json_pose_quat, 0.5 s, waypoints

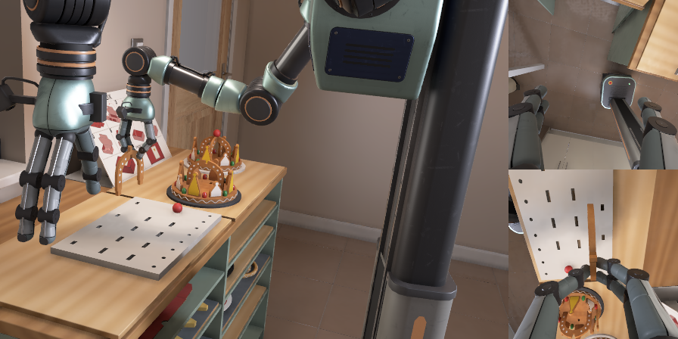R 529 -369 202, 1 -1 -100, 98 -21 1, 2, tips 0 -10 145, 12 9 146, -12 9 147. L 387 344 343, 0 0 -100, 0 -100 0, 126, tips 0 75 145, 12 -74 147, -12 -74 147. Base. Camera 144 881 573, 6 -96 -29, -99 -9 10
{"right": {"position": [0.529, -0.369, 0.202], "rotation": [0.005, 0.779, 0.627, 0.002], "gripper": 0.002, "thumb": [0.000, -0.010, 0.145], "index": [0.012, 0.009, 0.146], "middle": [-0.012, 0.009, 0.147]}, "left": {"position": [0.387, 0.344, 0.343], "rotation": [0.001, 1.000, 0.000, -0.001], "gripper": 0.126, "thumb": [0.000, 0.075, 0.145], "index": [0.012, -0.074, 0.147], "middle": [-0.012, -0.074, 0.147]}, "base": [0.000, 0.000, 0.000]}

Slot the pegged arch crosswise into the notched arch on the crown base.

{"right": {"position": [0.438, -0.552, 0.232], "rotation": [0.006, 0.779, 0.627, 0.008], "gripper": 0.000, "thumb": [0.000, 0.004, 0.138], "index": [0.012, -0.002, 0.141], "middle": [-0.012, -0.004, 0.141]}, "left": {"position": [0.387, 0.344, 0.344]}}
